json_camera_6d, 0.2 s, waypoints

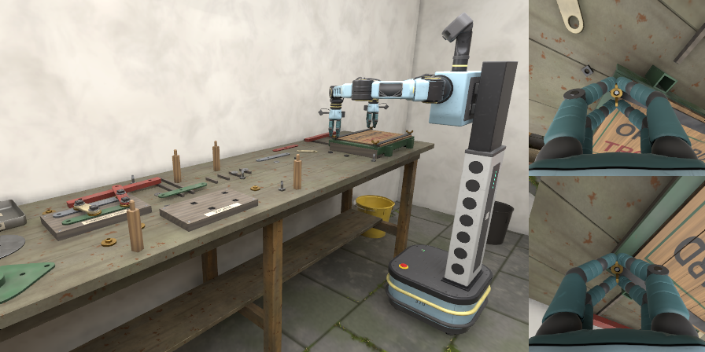R 656 -310 2153, 0 95 30, -10 30 -95, 0, tips 18 -7 130, 19 7 131, -19 7 131, -19 -6 130. L 377 -226 1889, 1 95 30, 31 -29 91, 0, tips 19 6 130, 19 -8 131, -19 -7 131, -19 7 130. Base. Camera 1262, 0 -95 -30
{"right": {"position": [0.656, -0.310, 2.153], "rotation": [0.995, 0.025, -0.096, -0.099, 0.298, -0.950], "gripper": 0.000, "thumb": [0.018, -0.007, 0.130], "index": [0.019, 0.007, 0.131], "middle": [-0.019, 0.007, 0.131], "ring": [-0.019, -0.006, 0.130]}, "left": {"position": [0.377, -0.226, 1.889], "rotation": [-0.952, -0.084, 0.294, 0.306, -0.289, 0.907], "gripper": 0.000, "thumb": [0.019, 0.006, 0.130], "index": [0.019, -0.008, 0.131], "middle": [-0.019, -0.007, 0.131], "ring": [-0.019, 0.007, 0.130]}, "base": [0.000, 0.000, 0.000]}

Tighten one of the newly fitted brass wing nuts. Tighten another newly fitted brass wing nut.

{"right": {"position": [0.655, -0.311, 2.153], "rotation": [0.985, 0.047, -0.166, -0.173, 0.296, -0.940], "gripper": 0.000, "thumb": [0.018, 0.013, 0.118], "index": [0.019, -0.025, 0.109], "middle": [-0.019, -0.023, 0.110], "ring": [-0.019, 0.022, 0.111]}, "left": {"position": [0.377, -0.226, 1.889], "rotation": [-0.927, -0.103, 0.360, 0.375, -0.281, 0.884], "gripper": 0.000, "thumb": [0.019, -0.015, 0.119], "index": [0.019, 0.022, 0.111], "middle": [-0.019, 0.022, 0.111], "ring": [-0.019, -0.022, 0.111]}, "base": [0.000, 0.000, 0.000]}
